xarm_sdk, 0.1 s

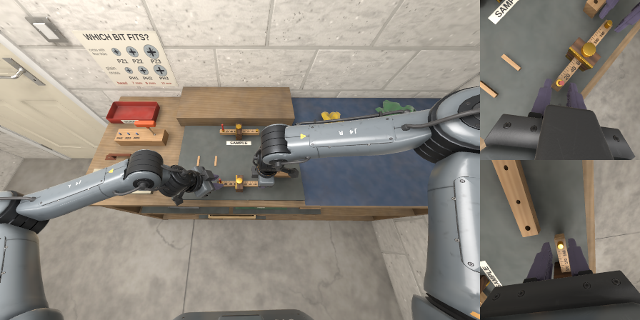R 416 -92 78, 0 0 -100, -100 3 0, 30. L 413 84 85, 25 -44 -86, -88 -48 0, 30. Base. Head -1 65. Camera 221 -1 686, 43 -1 -90, -2 -100 0
right.set_servo_cartesian([415.8, -91.8, 77.9, 179.8, 0.1, -91.8])
right.set_gripper_position(273)
left.set_servo_cartesian([413.5, 84.4, 85.1, -179.7, -30.4, -61.5])
left.set_gripper_position(272)
base.move(0.0, 0.0, 0.0)
head.move(-1.3, 64.6)

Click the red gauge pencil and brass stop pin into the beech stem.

right.set_servo_cartesian([415.5, -104.6, 110.9, 179.8, 4.1, -91.8])
left.set_servo_cartesian([408.9, 103.5, 116.2, -179.8, -30.3, -61.5])
base.move(0.0, 0.2, 0.0)
